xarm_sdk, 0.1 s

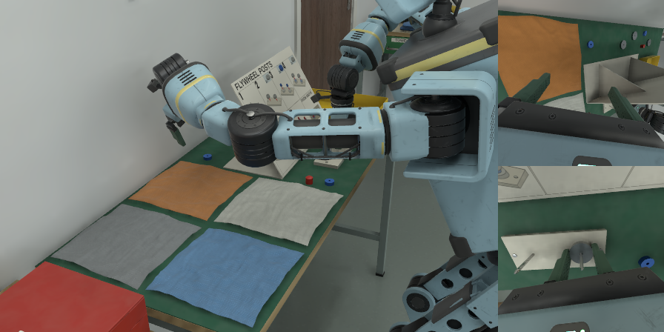R 409 -252 24, 1 -1 -100, 18 -98 1, 40. L 678 128 186, 11 -52 -85, -29 -83 47, 110. Base. Camera -61 1188 721, 43 -78 -46, -88 -46 -4
right.set_servo_cartesian([408.7, -252.3, 24.4, 179.4, -0.5, 10.3])
right.set_gripper_position(306)
left.set_servo_cartesian([678.0, 128.0, 186.1, 151.0, -13.9, -11.5])
left.set_gripper_position(850)
base.move(0.0, 0.0, 0.0)

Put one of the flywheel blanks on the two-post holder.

right.set_servo_cartesian([408.5, -252.4, 24.5, 179.4, -0.4, 10.3])
right.set_gripper_position(445)
left.set_servo_cartesian([677.8, 128.2, 186.0, 151.0, -13.9, -11.5])
